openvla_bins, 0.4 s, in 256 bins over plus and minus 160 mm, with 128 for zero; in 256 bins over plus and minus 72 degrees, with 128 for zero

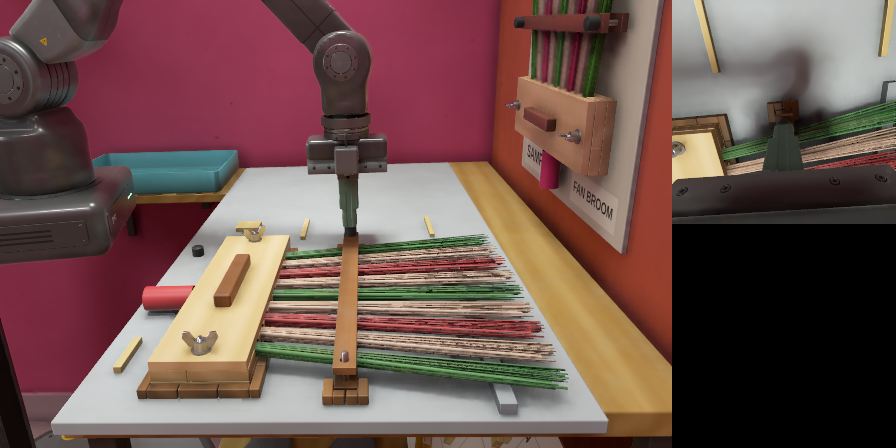R 20 -9 823, 4 94 34, 100 -3 -6, 0. Base. Camera 349, -4 -94 -34

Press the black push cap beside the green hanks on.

127 118 124 127 128 128 63 128 128 128
